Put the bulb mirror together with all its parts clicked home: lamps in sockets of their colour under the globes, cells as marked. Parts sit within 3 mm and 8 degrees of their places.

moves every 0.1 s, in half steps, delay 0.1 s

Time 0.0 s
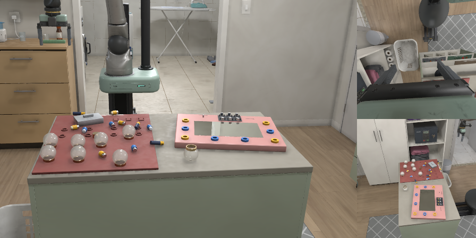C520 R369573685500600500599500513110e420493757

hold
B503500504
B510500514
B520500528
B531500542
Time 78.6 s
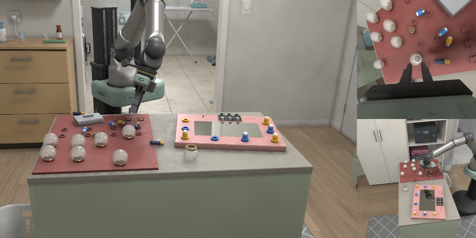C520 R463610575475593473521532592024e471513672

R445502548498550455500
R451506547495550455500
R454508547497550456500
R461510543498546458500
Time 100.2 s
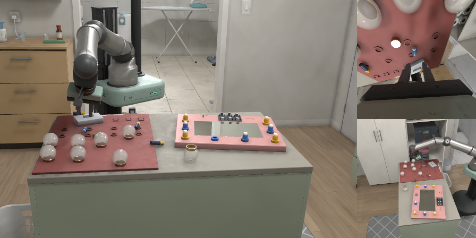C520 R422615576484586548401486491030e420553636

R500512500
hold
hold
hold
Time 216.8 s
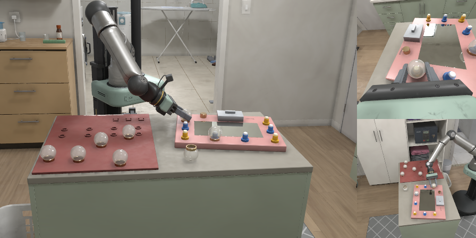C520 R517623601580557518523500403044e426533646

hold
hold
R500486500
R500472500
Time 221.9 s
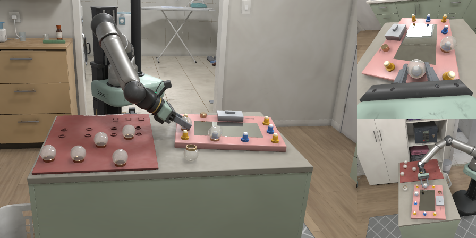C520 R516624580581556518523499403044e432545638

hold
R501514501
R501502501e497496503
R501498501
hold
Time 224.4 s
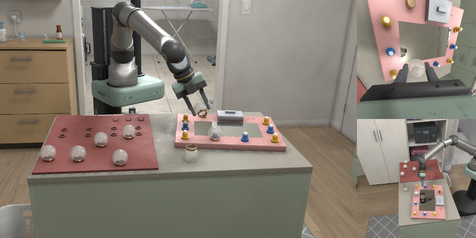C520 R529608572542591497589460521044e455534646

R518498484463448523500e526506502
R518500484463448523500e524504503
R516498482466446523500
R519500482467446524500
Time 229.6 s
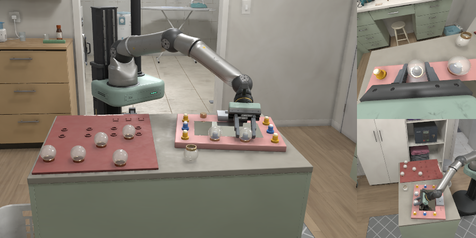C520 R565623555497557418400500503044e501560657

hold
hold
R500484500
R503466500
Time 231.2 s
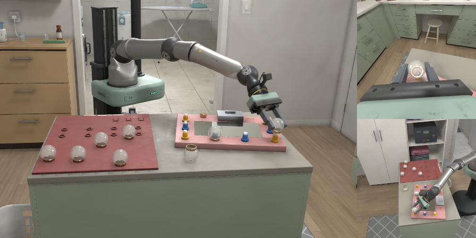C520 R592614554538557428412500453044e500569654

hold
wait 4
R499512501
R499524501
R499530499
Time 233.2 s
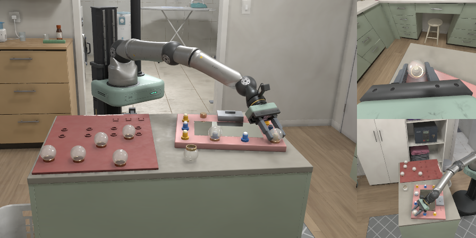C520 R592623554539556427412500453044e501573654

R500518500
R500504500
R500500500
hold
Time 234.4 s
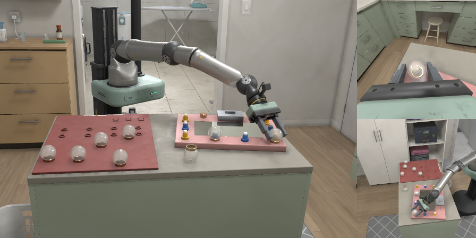C520 R592621554538558428412500453055e501571653

R484448488500502500500
R458452472503506500500e475474483
R432462456504510501500e464476475
R414472446506514503500e458480472
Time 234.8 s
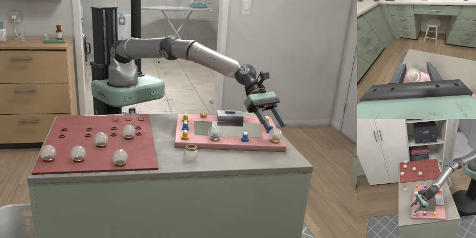C520 R585611550536559427410500456055e495565650

R411480446506514503503
R407484447506514503500
R406488449506514503505
R405490453504512501500
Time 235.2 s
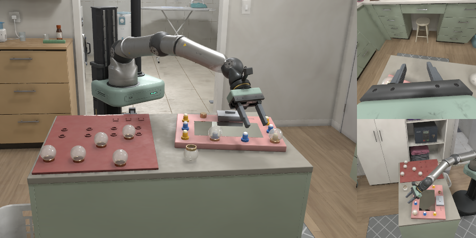C520 R565606538527562426406500466055e486561645

R400490455504514501500
R401492457506514503500
R401496460506514503500
R398496463507514501500
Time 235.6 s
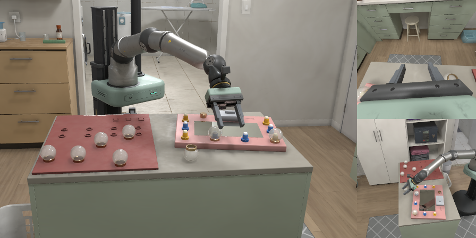C520 R543604528518565427403500476060e475557641

R397496465507514501503
R398498469507514501500
R395498472504514501500
R394498476504514501500
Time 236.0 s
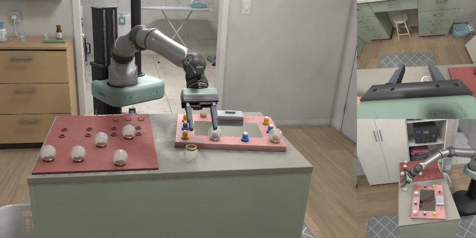C520 R520604520510569428401500486063e465554638

R394500479507514501500
R394502482507516501500e447496489
R393502483506516500500e446494491
R393504486506514500500
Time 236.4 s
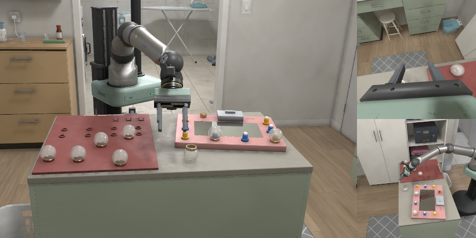C520 R496604516501572431400500498063e453552636

R395506490507514501500
R398508493506514500500
R408510497506512500500
R425514499506510500500
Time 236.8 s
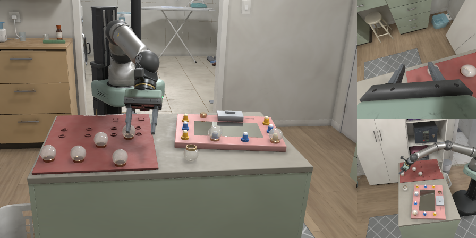C520 R473605514495575434400500508063e443550636

R445522498503508500500
R470536500
R490542502
R501534501
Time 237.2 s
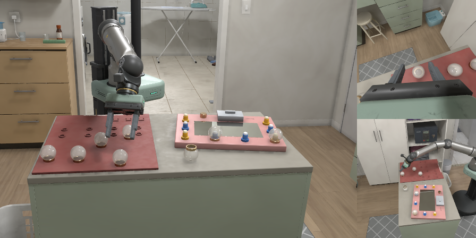C520 R463612514492576436401500513063e439551635

R500520500
R500510500
hold
hold
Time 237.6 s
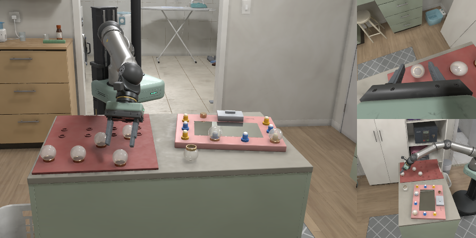C520 R463616514492576436401500513063e439552635

hold
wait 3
R500518500
R497536500
R499548499
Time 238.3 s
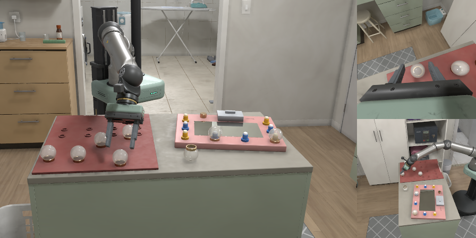C520 R463620514492576436401500513063e440553634

R499548499
R500538500
R499524501
R499510501
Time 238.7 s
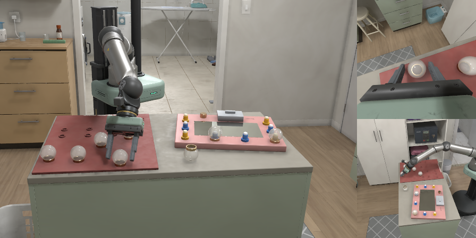C520 R463628514492576436401500513063e440557633

R500504500
hold
R500500500500500500487
hold
hold
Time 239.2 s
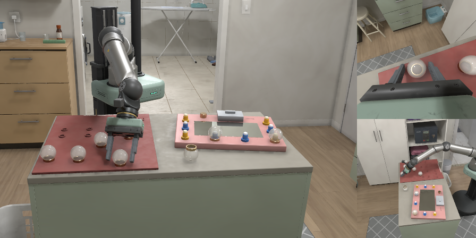C520 R463628514492576436401500513050e440557633

hold
R500500500500500500483
hold
hold
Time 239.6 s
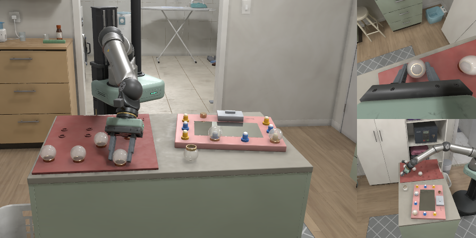C520 R463628513492576436401500513046e440557633

hold
R500484500
R504468501
R530452503500496500500
R561448507501492499500
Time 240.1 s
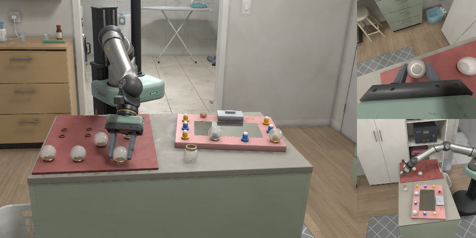C520 R464623514492576436401500513046e441554634

R585454513500490500500
R598464517500488500500
R606474521500488500500e540498504
R607482522500486500500
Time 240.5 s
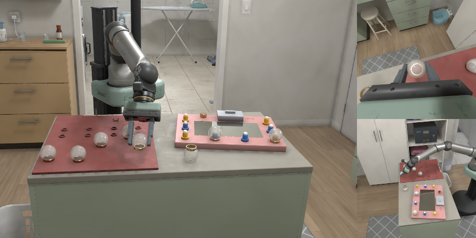C520 R484614517497577436400500504046e449552636

R607484525500486500500
R607486531500486500500
R606488535500486500500
R605490537500486500500
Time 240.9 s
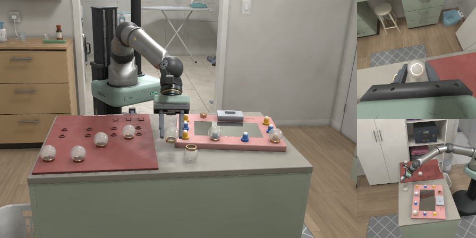C520 R508611523504577436400500493046e460552638

R604492538500486500500
R602494542500486500500
R601496547500486500500
R600496548499486499500
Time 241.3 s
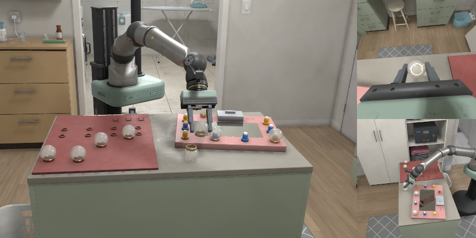C520 R531609532511577437401500483046e470552641

R598496550499486499500
R597498554500486500500
R596500558501486499500e540508515
R593500561501486499500e539506517
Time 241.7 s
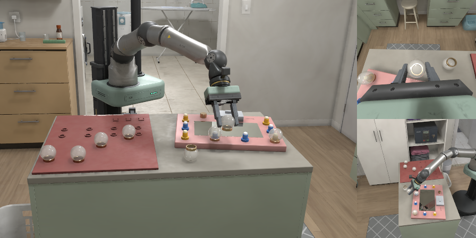C520 R553609544518576438404500472046e480553645

R590500561500486500500e541506521
R590502564500486500500e543506524
R588504567500486500500e542504525
R585506570500488500500e539506525
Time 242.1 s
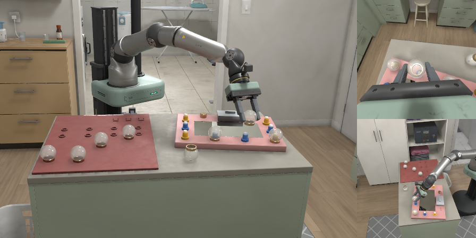C520 R573609558524577441407500462046e489554650

R576510568500488500500
R568512559500488500500
R550514546499492499500
R534520534499494499500
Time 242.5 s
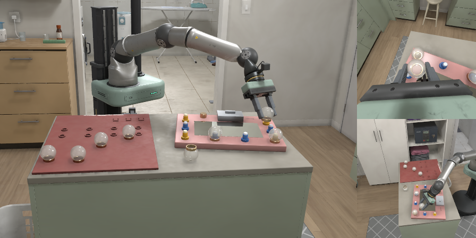C520 R589611572530577443411500454046e497555655

R516518518500496500500
R506516505
R500510500
hold
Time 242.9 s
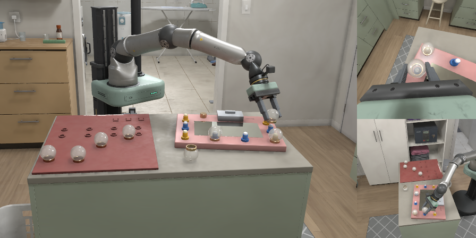C520 R592615576531576443412500452046e498556656

hold
hold
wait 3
R500512500
R500524500
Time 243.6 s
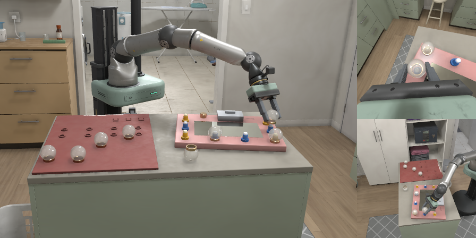C520 R592615576531576443412500452046e498557655

R500532500
R500530500
R500524500
R500516500
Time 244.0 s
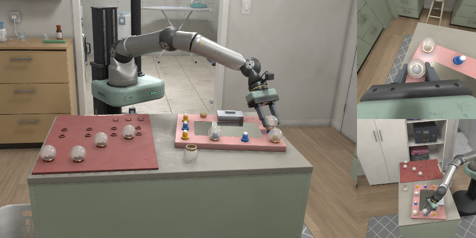C520 R592622576531576443412500452046e498559655

R500508500
hold
hold
R500510500
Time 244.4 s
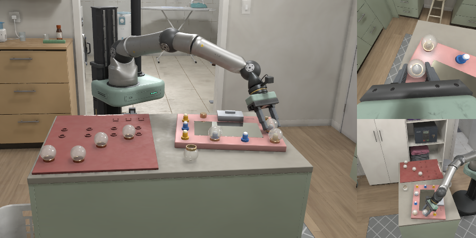C520 R592623576531576443412500452046e498560655

R500520500
R500522500
R500528500
R500530500
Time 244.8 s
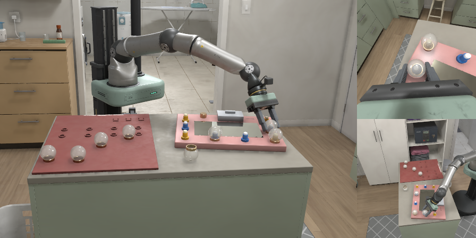C520 R592624576532575443412501452046e499560655

R500528500
R500512500
R500498500
R500496500
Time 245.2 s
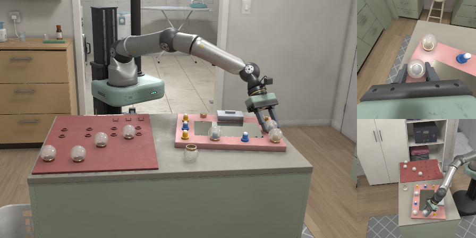C520 R592624576531576443412500452046e499560655

hold
R500498500
R500498500
hold
hold
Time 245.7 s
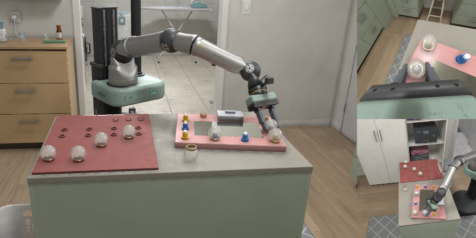C520 R592624576531576443412500452046e499560655

R500484500
R500468500
R496456499500502500500
R486452492500504500500
